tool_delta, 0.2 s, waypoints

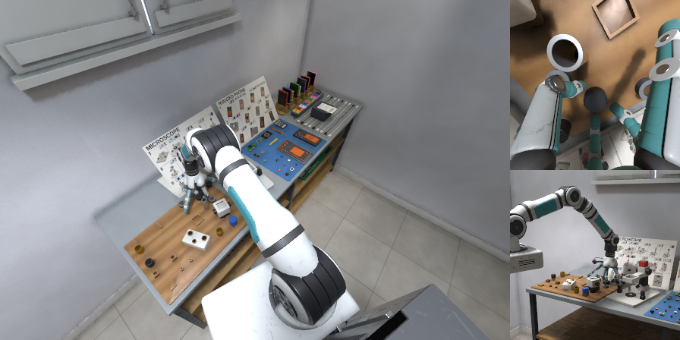R -273 873 601, 2 99 -12, -80 9 60, 53, tips 0 -34 147, 113 -37 129, 20 28 147, -20 28 147, -113 -36 129. Base. Camera 904, 0 75 66, 100 0 0

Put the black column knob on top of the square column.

R500500502500500500501t500500500i500500500m500500500r500500500l500500500 B500500500
